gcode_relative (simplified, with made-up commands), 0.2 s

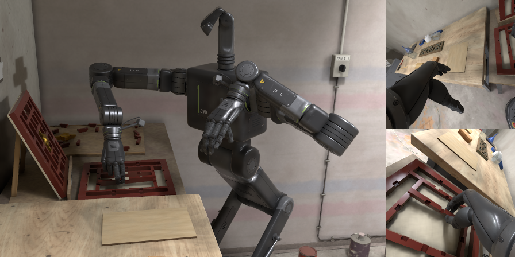R 445 -90 887, -8 -2 -100, 59 80 -7, 7, tips 14 35 124, 23 57 125, 6 58 126, -10 43 56, -22 42 50. L 338 255 1081, 0 0 -100, -100 0 0, 96, tips 15 12 123, 21 -106 124, 4 -106 125, -13 -107 122, -28 -104 102. Base. Camera 1240 1021 1497, -69 -66 -30, -70 72 2

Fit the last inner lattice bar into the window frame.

T1 G91 G1 X1.7 Y-0.7 Z-2.4 A-0.6 B-1.1 C0.0 S0.0
